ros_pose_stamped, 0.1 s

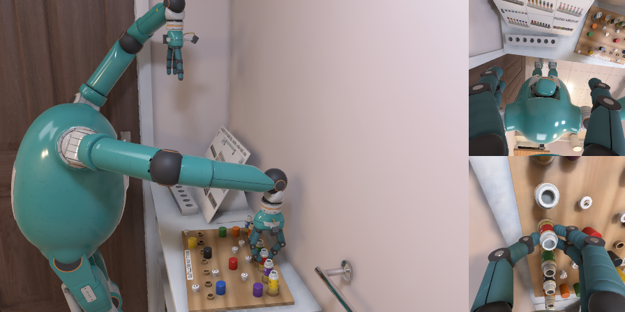R 489 -508 61, -6 2 -100, -99 16 7, 17, tips 0 -17 145, 12 17 147, -12 16 146. L 340 -4 528, 0 0 -100, 0 -100 0, 126, tips 0 75 145, 12 -74 147, -12 -74 147. Base. Camera 30 -1487 723, 32 89 -32, 94 -33 3
right_pose: {position: {x: 0.4886, y: -0.5081, z: 0.0609}, orientation: {x: 0.649, y: -0.760, z: -0.027, w: 0.018}}
right_gripper: {position: 0.0166}
right_thumb: {thumb_x: 0.0000, thumb_y: -0.0173, thumb_z: 0.1452}
right_index: {index_x: 0.0115, index_y: 0.0172, index_z: 0.1469}
right_middle: {middle_x: -0.0115, middle_y: 0.0157, middle_z: 0.1464}
left_pose: {position: {x: 0.3399, y: -0.0039, z: 0.5282}, orientation: {x: -1.000, y: 0.000, z: -0.002, w: 0.000}}
left_gripper: {position: 0.1261}
left_thumb: {thumb_x: 0.0000, thumb_y: 0.0751, thumb_z: 0.1454}
left_index: {index_x: 0.0115, index_y: -0.0741, index_z: 0.1465}
left_middle: {middle_x: -0.0115, middle_y: -0.0741, middle_z: 0.1465}
base: {forward: 0.0000, left: 0.0000, turn_left: 0.000}

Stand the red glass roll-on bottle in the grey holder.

right_pose: {position: {x: 0.4882, y: -0.5075, z: 0.0781}, orientation: {x: 0.649, y: -0.760, z: -0.027, w: 0.018}}
right_gripper: {position: 0.0015}
right_thumb: {thumb_x: 0.0000, thumb_y: -0.0054, thumb_z: 0.1404}
right_index: {index_x: 0.0115, index_y: 0.0068, index_z: 0.1431}
right_middle: {middle_x: -0.0115, middle_y: 0.0072, middle_z: 0.1434}
left_pose: {position: {x: 0.3398, y: -0.0039, z: 0.5282}, orientation: {x: -1.000, y: 0.000, z: -0.002, w: 0.000}}
base: {forward: -0.0002, left: -0.0001, turn_left: 0.000}
